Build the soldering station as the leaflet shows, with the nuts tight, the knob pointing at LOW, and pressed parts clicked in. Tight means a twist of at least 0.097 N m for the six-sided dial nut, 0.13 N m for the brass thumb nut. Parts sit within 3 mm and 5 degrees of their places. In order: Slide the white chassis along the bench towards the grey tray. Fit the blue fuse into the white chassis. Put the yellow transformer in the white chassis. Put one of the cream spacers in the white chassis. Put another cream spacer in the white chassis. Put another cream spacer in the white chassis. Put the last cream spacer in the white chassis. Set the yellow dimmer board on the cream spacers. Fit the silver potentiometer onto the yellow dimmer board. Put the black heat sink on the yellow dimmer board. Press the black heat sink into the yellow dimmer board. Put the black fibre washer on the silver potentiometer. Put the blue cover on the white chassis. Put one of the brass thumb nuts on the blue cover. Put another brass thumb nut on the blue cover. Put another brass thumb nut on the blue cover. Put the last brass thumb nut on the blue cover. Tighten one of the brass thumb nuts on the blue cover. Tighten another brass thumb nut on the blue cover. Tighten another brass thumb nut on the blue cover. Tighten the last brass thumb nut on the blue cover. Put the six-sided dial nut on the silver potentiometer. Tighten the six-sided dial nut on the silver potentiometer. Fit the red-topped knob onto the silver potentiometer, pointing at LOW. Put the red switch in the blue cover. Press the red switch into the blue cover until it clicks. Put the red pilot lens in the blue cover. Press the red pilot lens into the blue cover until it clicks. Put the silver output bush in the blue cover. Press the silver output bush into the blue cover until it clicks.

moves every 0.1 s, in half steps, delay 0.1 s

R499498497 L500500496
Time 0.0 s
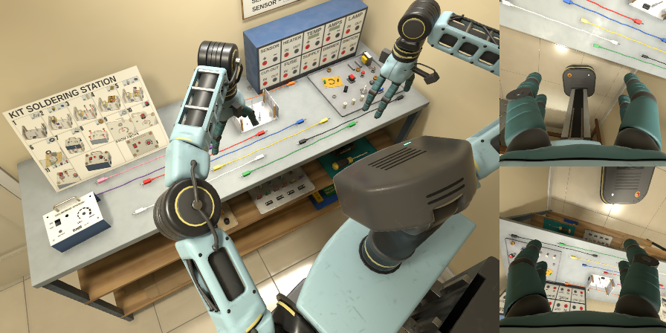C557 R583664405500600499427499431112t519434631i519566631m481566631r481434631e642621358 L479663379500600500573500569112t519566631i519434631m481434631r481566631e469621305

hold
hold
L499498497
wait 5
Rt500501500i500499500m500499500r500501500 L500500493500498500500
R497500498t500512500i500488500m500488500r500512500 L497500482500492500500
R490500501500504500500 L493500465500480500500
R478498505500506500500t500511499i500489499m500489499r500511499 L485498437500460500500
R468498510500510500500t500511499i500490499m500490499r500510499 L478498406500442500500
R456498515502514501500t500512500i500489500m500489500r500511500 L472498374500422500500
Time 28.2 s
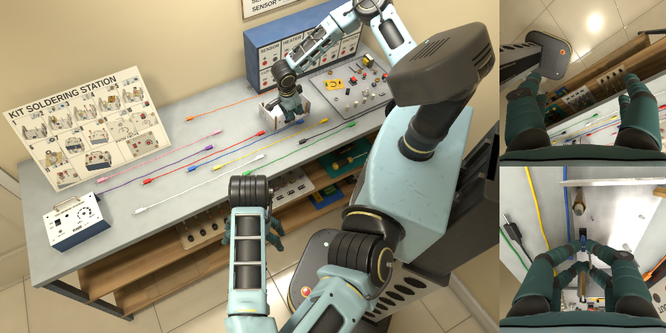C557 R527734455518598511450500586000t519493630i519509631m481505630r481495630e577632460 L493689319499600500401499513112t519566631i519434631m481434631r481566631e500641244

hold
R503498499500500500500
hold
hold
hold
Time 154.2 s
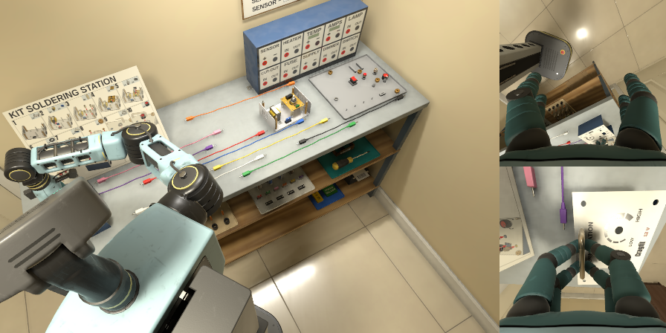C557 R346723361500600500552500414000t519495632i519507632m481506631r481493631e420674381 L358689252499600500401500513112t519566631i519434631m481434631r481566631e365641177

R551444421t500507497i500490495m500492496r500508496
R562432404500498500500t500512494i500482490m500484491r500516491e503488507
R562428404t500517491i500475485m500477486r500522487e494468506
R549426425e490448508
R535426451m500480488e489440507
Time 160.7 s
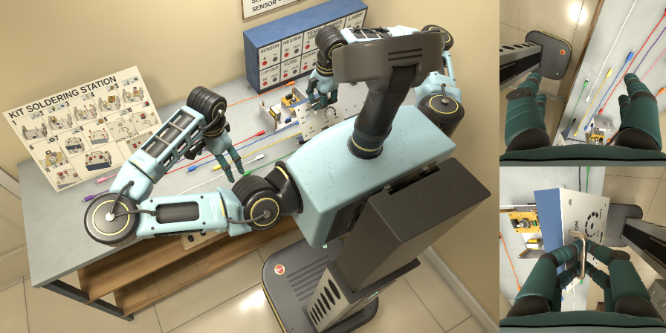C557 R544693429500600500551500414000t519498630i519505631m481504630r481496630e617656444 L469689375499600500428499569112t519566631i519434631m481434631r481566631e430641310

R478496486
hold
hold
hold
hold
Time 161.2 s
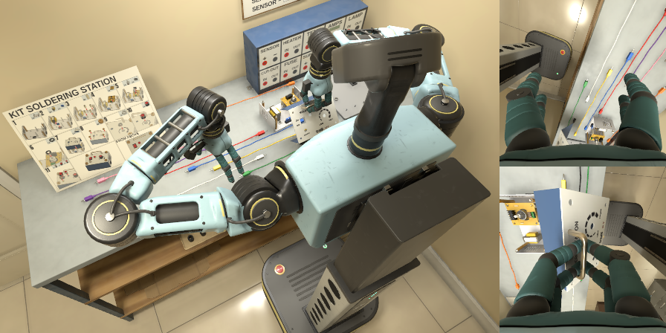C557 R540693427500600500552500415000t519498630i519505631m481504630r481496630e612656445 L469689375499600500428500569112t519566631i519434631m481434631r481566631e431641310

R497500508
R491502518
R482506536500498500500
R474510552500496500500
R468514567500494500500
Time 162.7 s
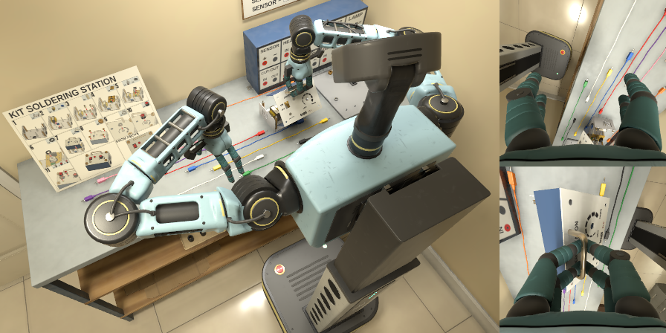C557 R529698449501600500556500417000t519498630i519505631m481504630r481496630e604658445 L469689375499600500428499569112t519566631i519434631m481434631r481566631e430641310

hold
hold
R500498500
R498498503
R497498505
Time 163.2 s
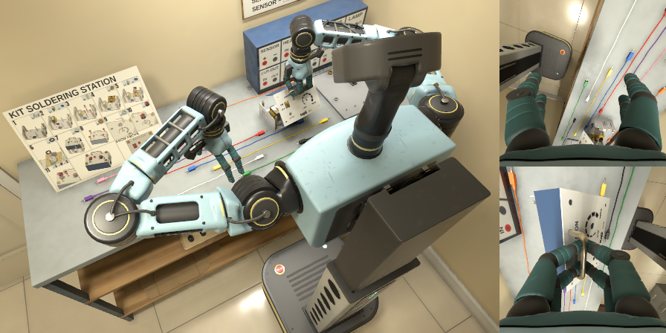C557 R529698450501600500556500417000t519498630i519505631m481504630r481496630e604658445 L469689375499600500428500569112t519566631i519434631m481434631r481566631e430641310

R496498507500498500500
R497498505
R497498505
R496498507
R494496510
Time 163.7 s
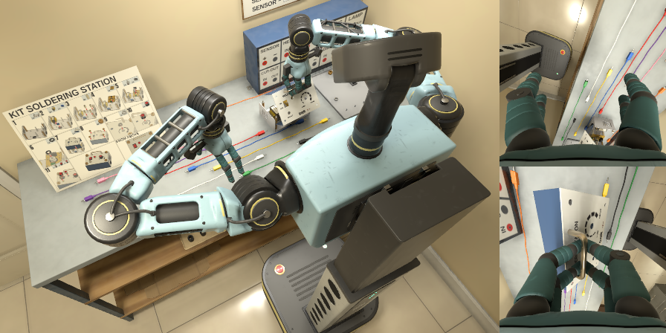C557 R528699451501600500557500418000t519498630i519505631m481504630r481496630e603658445 L469689375499600500428500569112t519566631i519434631m481434631r481566631e431641310

R490496515
R489498521
R487500525
R485500528e484492499
R483502532
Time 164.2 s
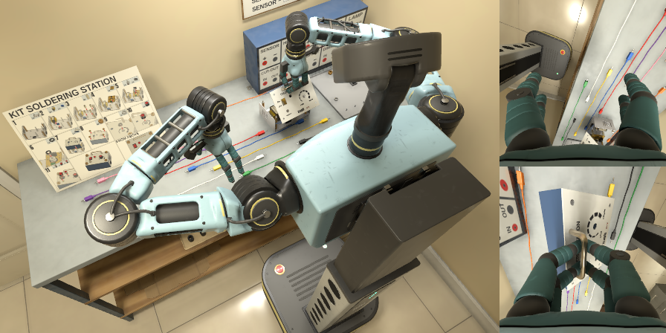C557 R526699454501600500557499418000t519498630i519505631m481504630r481496630e600658445 L469689375499600500428499569112t519566631i519434631m481434631r481566631e431641310

R482504533
R479508534
R478510536
R481512535
R481514535
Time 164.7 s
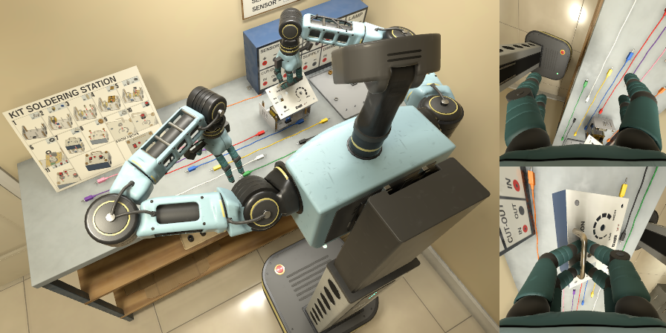C557 R521700461501600500557499418000t519498630i519505631m481504630r481496630e595657445 L469689375499600500428499569112t519566631i519434631m481434631r481566631e431641310

R482516533
R483518532
R484518530
R486520527
R488520523
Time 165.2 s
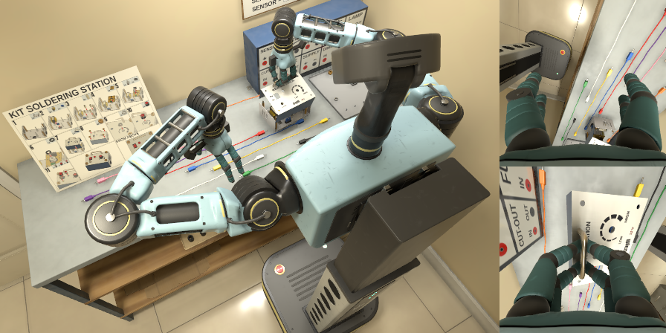C557 R517704468501600500557499418000t519498630i519505631m481504630r481496630e589658444 L469689375499600500428499569112t519566631i519434631m481434631r481566631e431641310

R489518521
R491516518
R493512515502500501500
R495508508
R497504505
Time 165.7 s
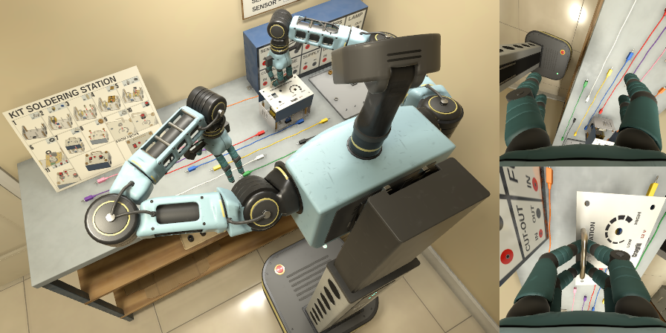C557 R515708473501600500557499418000t519498630i519505631m481504630r481496630e585659443 L469689375499600500428499569112t519566631i519434631m481434631r481566631e431641310

R498502503
hold
hold
hold
hold
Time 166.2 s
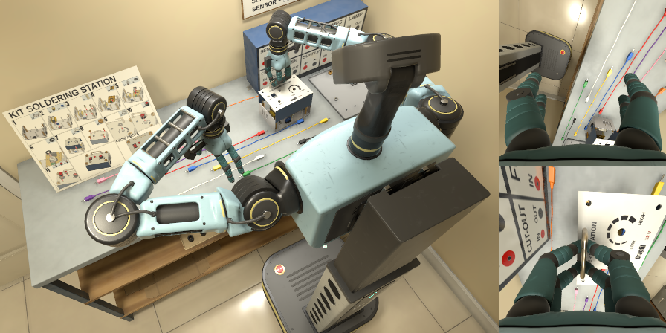C557 R514709473501600501557500418000t519498630i519505631m481504630r481496630e584659443 L469689375499600500428499569112t519566631i519434631m481434631r481566631e431641310

R503500499
R503504499
R503508499
R504512498
R504512498
R504514498
R503514499
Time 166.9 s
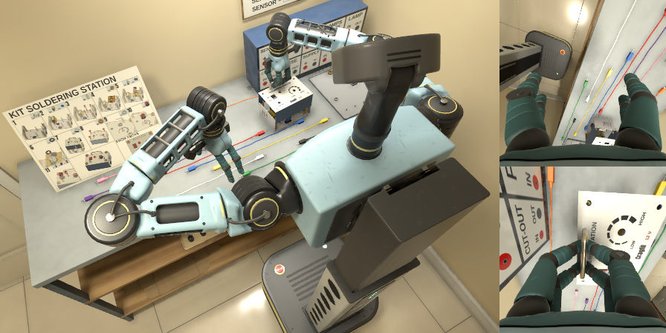C557 R514711473501600501557500418000t519498630i519505631m481504630r481496630e584660443 L469689375499600500428500569112t519566631i519434631m481434631r481566631e431641310

R503514499
R503514499
R503512499
R503512499
R503512499
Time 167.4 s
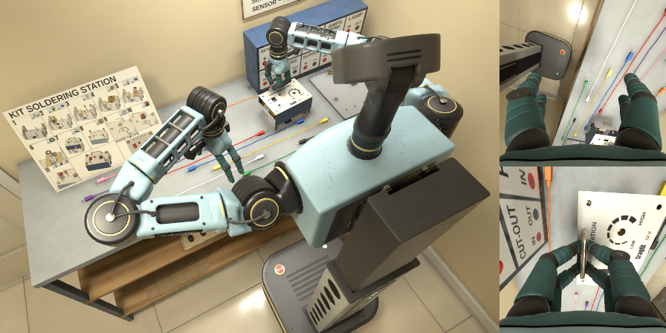C557 R514714474501600501557500418000t519498630i519505631m481504630r481496630e584662443 L469689375499600500428500569112t519566631i519434631m481434631r481566631e431641310

R503514499
R503514499
R504514498
R504514498
R503512499
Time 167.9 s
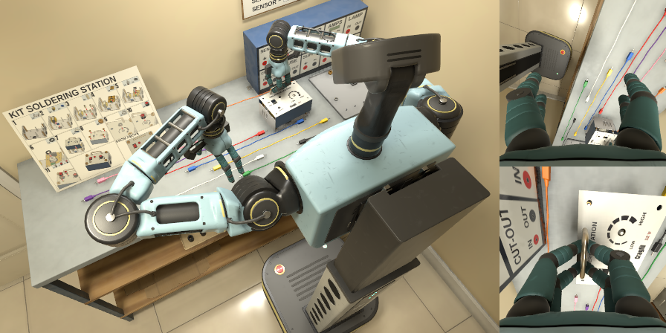C557 R514717474501600500557500418000t519498630i519506631m481504630r481496630e584663443 L469689375499600500428500569112t519566631i519434631m481434631r481566631e431641310

R501512498
R501512498
R501514498
R503514499t500513492
R504520498i500475485e498502499
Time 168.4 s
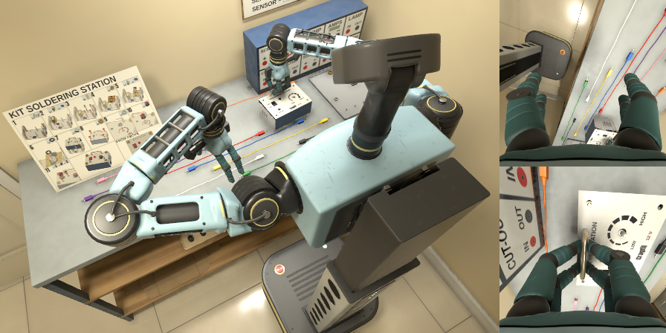C557 R514720474501600501557500418000t519498630i519506632m481504630r481496630e584665442 L469689375499600500428499569112t519566631i519434631m481434631r481566631e431641310

R503518499t500514492
R503514499t500513493
R503518499
R503520499
R503500499t500515492
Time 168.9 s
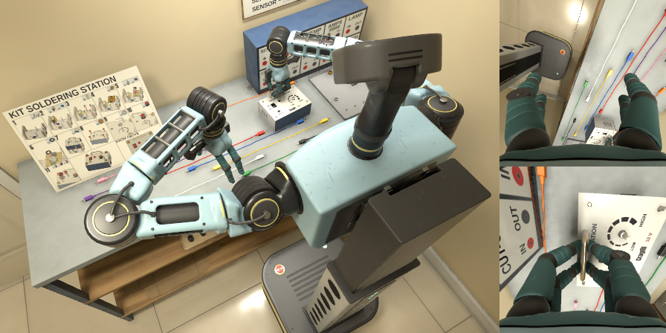C557 R514722474501600501557500418000t519497630i519506631m481505631r481495630e584665442 L469689375499600500428499569112t519566631i519434631m481434631r481566631e430641310

hold
hold
R503500499t500514492i500475485
Ri500476485m500479486r500520487
Rt500513492
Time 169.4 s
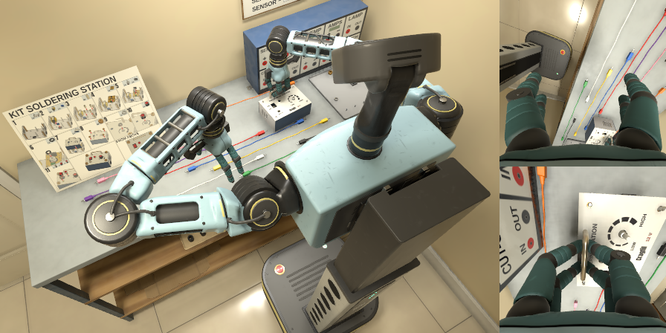C557 R514722474501600501557500418000t519497630i519507632m481505631r481495630e584665442 L469689375500600500428500569112t519566631i519434631m481434631r481566631e430641310

Rt500510493i500479486m500482488r500517489
Rt500499497i500492493m500494494r500505495
R504500498t500487501i500508499m500510500r500490500
Rt500482502i500516501m500516502r500483502
Ri500515502
Rt500493501i500509501m500509501r500491501
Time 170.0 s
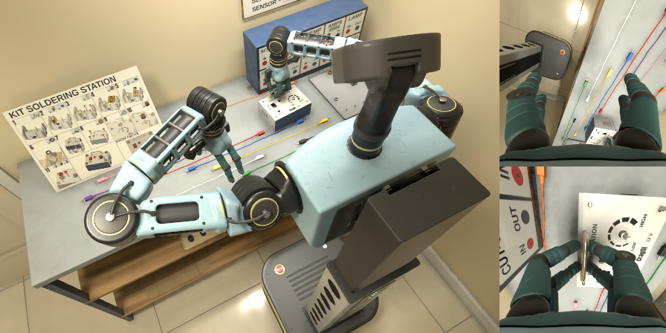C557 R514722474501600501557500418010t519486630i519512630m481512630r481488629e584665442 L469689375500600500428500569112t519566631i519434631m481434631r481566631e431641310

hold
Rt500501500i500501500m500501500r500500501
Ri500499500r500501500
Rt500502500i500498500m500499500
Rm500498500r500501500
Ri500497500m500497500r500501500
Rr500501500
R503492499i500498500r500501500
R503478499t500501500i500498500m500498500r500501500
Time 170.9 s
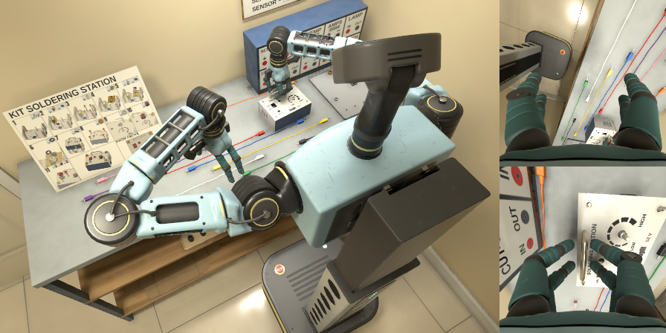C557 R514722474501600500557500418021t519481631i519518631m481518631r481481631e584665442 L469689375499600500428499569112t519566631i519434631m481434631r481566631e431641310

R506462501499502502500i500499500m500500501r500501500
R516452505499508502500i500501500m500501500
R534454517498518503500t500497500i500505500m500504500r500498500
R558468529498530503500
R584482543497544505500i500503500
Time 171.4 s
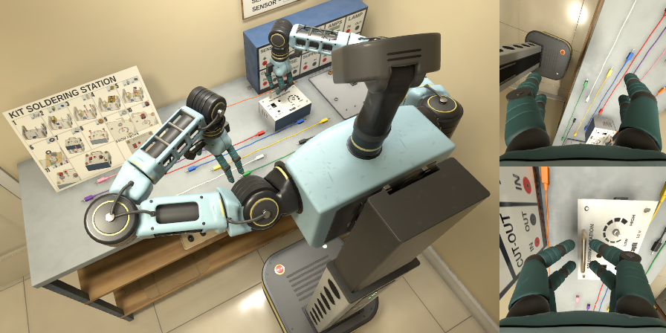C557 R516716475500600500554500416020t519481631i519518631m481518631r481481631e586662443 L469689375500600500428500569112t519566631i519434631m481434631r481566631e431641310

R609492556497558508500
R630498567496572510500r500499500e607502506
R648498576497582512500
R660498583499588513500
R670498587500592514500
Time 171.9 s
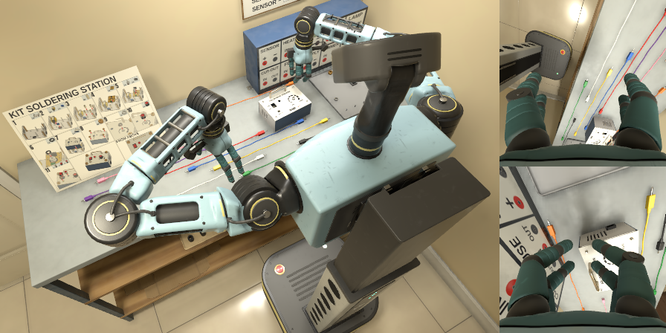C557 R537714486494600499516500401026t519479631i519521631m481521631r481479631e605662445 L469689375500600500428500569112t519566631i519434631m481434631r481566631e430641309

R673500589503596514500
R675498590504596512500
R671500585506594513500e581496475
R663498583507590511500e568490474
R649506574508584510500
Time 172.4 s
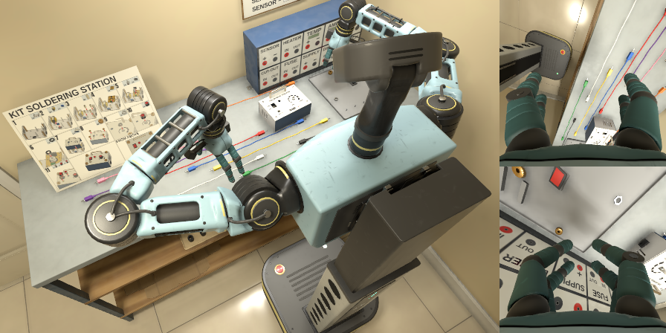C557 R570714504486599507454500411026t519479631i519521631m481521631r481479631e626663441 L469689375500600500428500569112t519566631i519434631m481434631r481566631e430641309

R633522566507574507500
R613544556508564505500
R588570543508550503500
R564582530506536501500
R537580516
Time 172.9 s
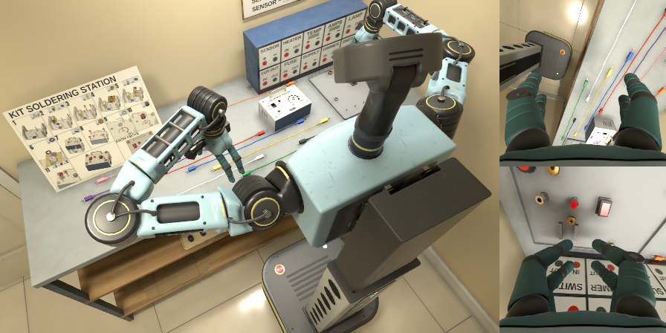C557 R595719518487597519417500445026t519479631i519521631m481521631r481479631e634664437 L469689375499600500428499569112t519566631i519434631m481434631r481566631e431641310

R517562506
R506536501
hold
hold
hold
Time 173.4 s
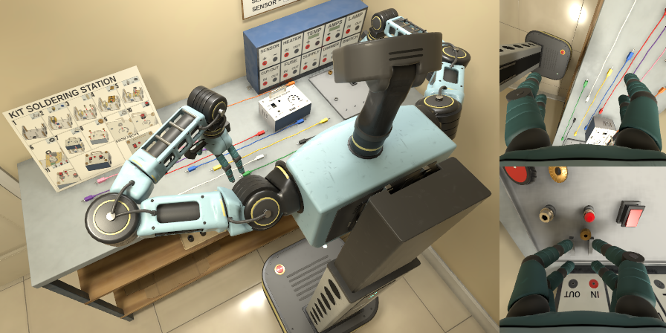C557 R600731520488597521412500452026t519479631i519521631m481521631r481479631e633668437 L469689375499600500428499569112t519566631i519434631m481434631r481566631e430641310

R499500497
hold
hold
R499498497
R497496498
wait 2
R499498497
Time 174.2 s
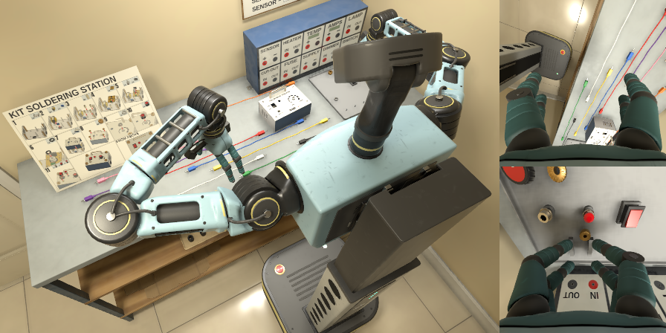C557 R600731520489597522412500452026t519479631i519521631m481521631r481479631e633668437 L469689375499600500428499569112t519566631i519434631m481434631r481566631e430641310

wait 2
R498498496500502500500
R493500496
R493512496
R495524497
R499532497
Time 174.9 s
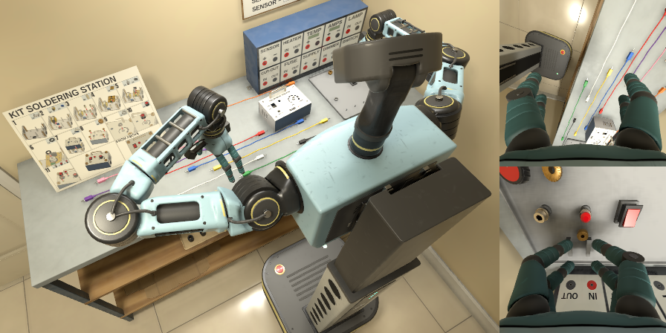C557 R599732520489597521412500453026t519479631i519521631m481521631r481479631e633668437 L469689375499600500428499569112t519566631i519434631m481434631r481566631e430641310

R499532497
R501524498
hold
hold
R499500497t500504500i500495500m500495500r500505500
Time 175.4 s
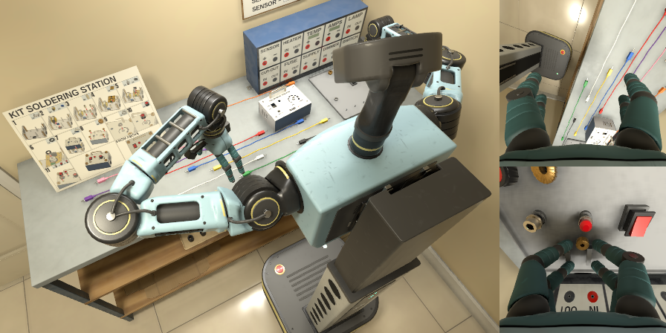C557 R599737520489597521412500453026t519479631i519521631m481521631r481479631e631670437 L469689375499600500428499569112t519566631i519434631m481434631r481566631e430641310

hold
Rt500504500i500495500m500495500
Rt500504500i500495500m500495500r500505500
Rt500504500i500495500m500495500r500505500
Rt500504500i500495500m500495500r500505500
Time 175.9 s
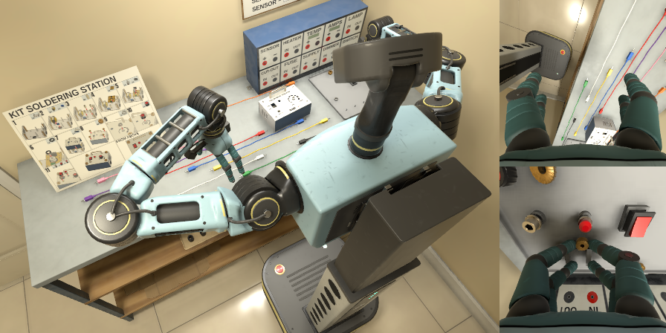C557 R599737520489597522412500453015t519484631i519515631m481515631r481485631e631670437 L469689375499600500428499569112t519566631i519434631m481434631r481566631e430641310

Rt500499500i500500499m500495500r500505500
Ri500500499m500495500r500505500
Rm500495500r500505500
Rm500495500r500505500
Rm500498500r500503500
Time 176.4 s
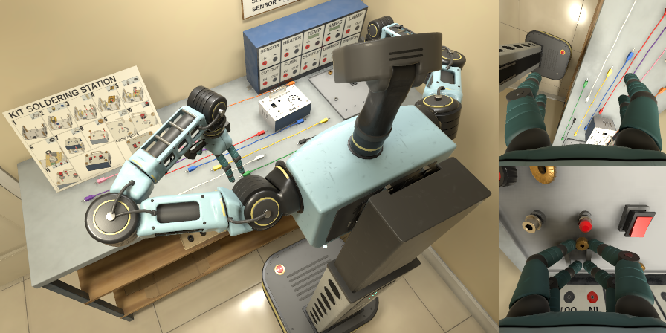C557 R599737520489597521412500453016t519483631i519515631m481508631r481492631e631670437 L469689375499600500428499569112t519566631i519434631m481434631r481566631e430641310

Rt500504499i500494498m500495498r500504498
Rt500507498i500489496m500491495r500509495
Rt500509497i500486495m500487494r500512494
Rm500488494
hold
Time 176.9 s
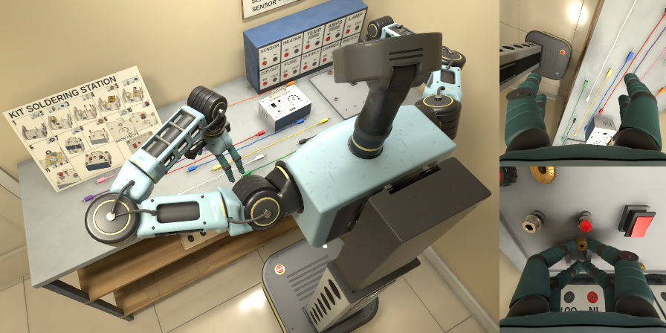C557 R599737520489597522412500453012t519485631i519513630m481505630r481494630e631670437 L469689375499600500428499569112t519566631i519434631m481434631r481566631e430641310

hold
R499480497
R499458497
R499430497
R497408493
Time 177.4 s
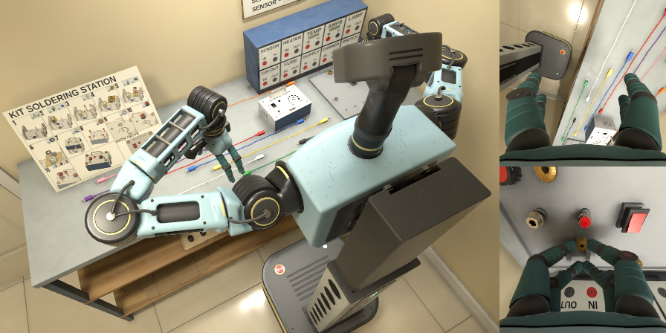C557 R599734520489597522412500453012t519485631i519513631m481505630r481494630e632670437 L469689375499600500428499569112t519566631i519434631m481434631r481566631e430641310

R488402485500494500500e516460501
R471408475500490500500e515464498
R453434459500482500500
R434460443500476500500
R418482428498468499500
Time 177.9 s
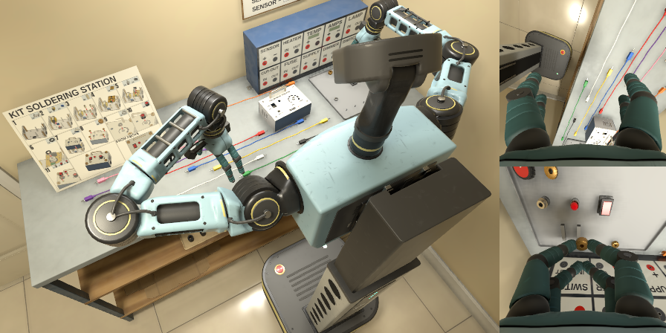C557 R594717516488597521415501448012t519485631i519513631m481505630r481494630e636663436 L469689375499600500428499569112t519566631i519434631m481434631r481566631e431641310

R402492415498462499500
R386498403497456501500
R373500393499450502500
R364500385499446502500
R358500381499444502500e465506518
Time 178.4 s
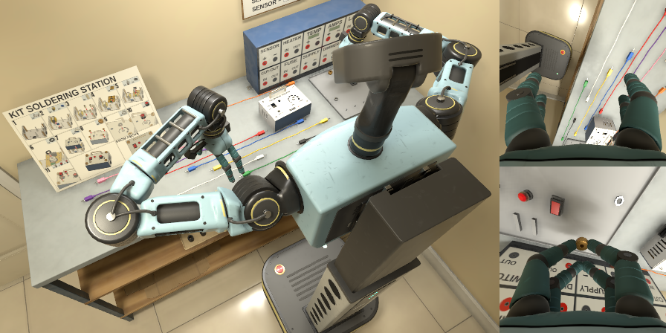C557 R573716498483597517432501426012t519485631i519513631m481505630r481494630e637664435 L469689375499600500428500569112t519566631i519434631m481434631r481566631e431641310

R353500376497444501500e452504524
R350500374497442501500
R350500374499442502500
R353500376499442502500
R359500379499446502500
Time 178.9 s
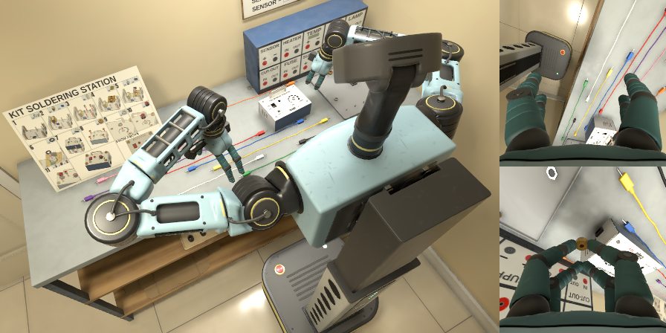C557 R544716475478597509465501406012t519485631i519513631m481505630r481494630e628665439 L469689375499600500428500569112t519566631i519434631m481434631r481566631e431641310

R366498386499448502500
R377498395499452502500
R388498404500456500500
R404500416500462500500e411504506
R421500430499468502500e425498503
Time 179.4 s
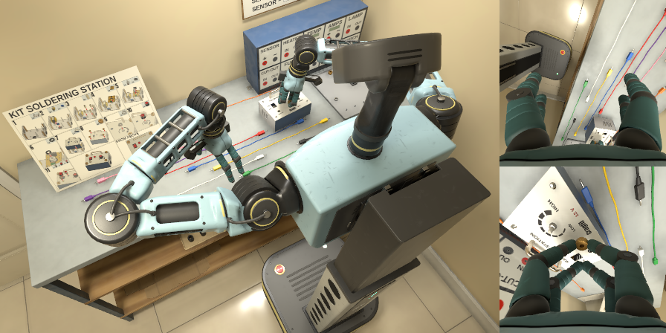C557 R518716454477597501498500400012t519485631i519513631m481505630r481494630e609668444 L469689375499600500428499569112t519566631i519434631m481434631r481566631e431641310

R441498447499478502500
R459498463499484502500
R478498479
R490498489
hold
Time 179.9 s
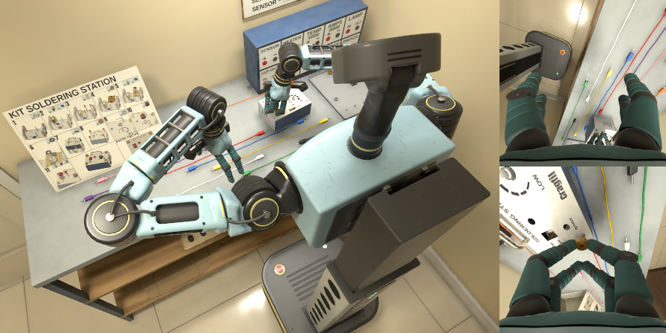C557 R508716445477597497512500401012t519485631i519513631m481505630r481494630e598668444 L469689375499600500428499569112t519566631i519434631m481434631r481566631e431641310

hold
hold
hold
hold
R504500500
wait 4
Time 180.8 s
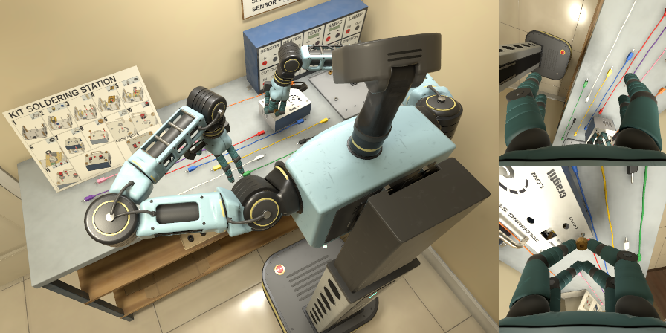C557 R508716445476597497512500401012t519485631i519513631m481505630r481494630e597668444 L469689375499600500428500569112t519566631i519434631m481434631r481566631e431641310

R503502499
R502506497502500501500
R503510495502500504500
R503512495
R503514495502500504500
R502514497
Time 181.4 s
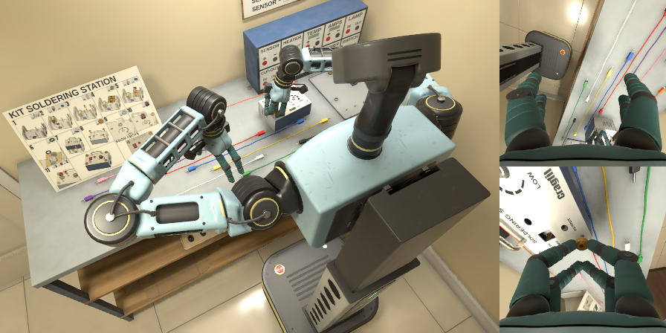C557 R508718444475597498512501401012t519485631i519513631m481505630r481494630e598669444 L469689375500600500428500569112t519566631i519434631m481434631r481566631e430641310

R501514498
R503512499
hold
hold
hold
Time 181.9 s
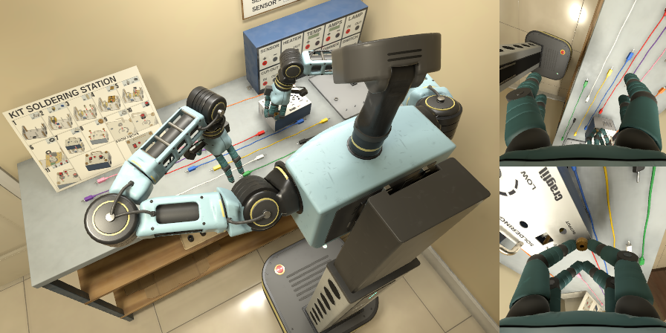C557 R508720444474597499512502401012t519485630i519513631m481505630r481494630e599670444 L469689375500600500428500569112t519566631i519434631m481434631r481566631e430641310

R501502503500522493500
R499502506498548487500
R500504512497584482500
R502504515493614481500
R506504518490634482500
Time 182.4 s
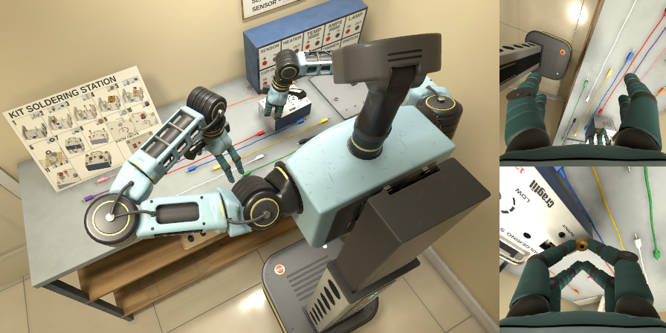C557 R508721445481598504484501401011t518485630i519513631m481505630r481494630e595669444 L469689375499600500428499569112t519566631i519434631m481434631r481566631e431641310

R510504518489644484500e458502492
R516502517490646489500e471504494
R520502513494648494500e482504496
R522502509498648499500e490508496
R526500504500650500500e495512497
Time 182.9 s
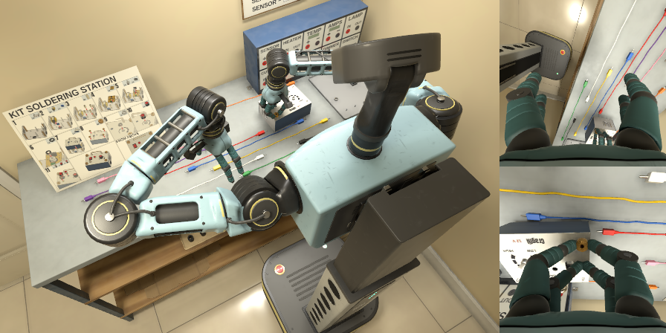C557 R510721449496600508410500457011t518485630i519513631m481505630r481494630e589670442 L469689375500600500428500569112t519566631i519434631m481434631r481566631e430641310

R526500500500650500500e493514496
R525502494500650500500e494518494
R522502490500648500500e494518494
R521502485500648500500
R518502483500648500500
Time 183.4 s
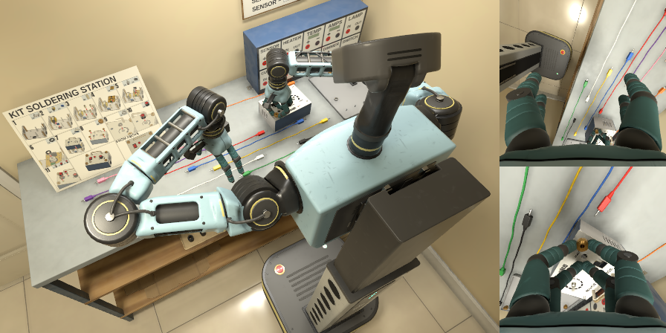C557 R514721449505600507416500554011t518486630i519513631m481505630r481494630e588672442 L469689375499600500428500569112t519566631i519434631m481434631r481566631e430641310

R515500479500648500500e498512496
R511500479500650500500e497504498
R508500476500650500500e497506498
R501502475498650499500e497496501
R499502476498648499500e497498501
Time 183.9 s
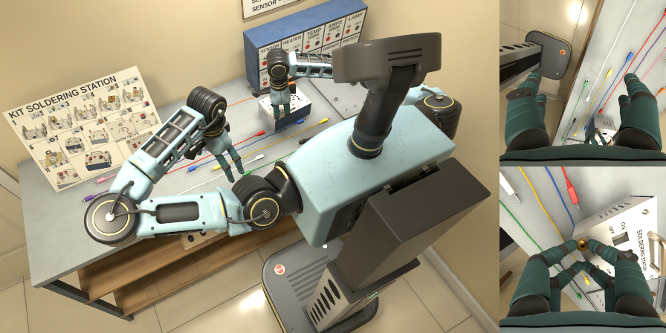C557 R516721445508600500502500600011t518486630i519513631m481505630r481494630e588675441 L469689375499600500428499569112t519566631i519434631m481434631r481566631e430641310

R493500477498648499500e498502499
R491500480500644500500
R489500484500626500500
R490502489500602500500
R494502491500566500500
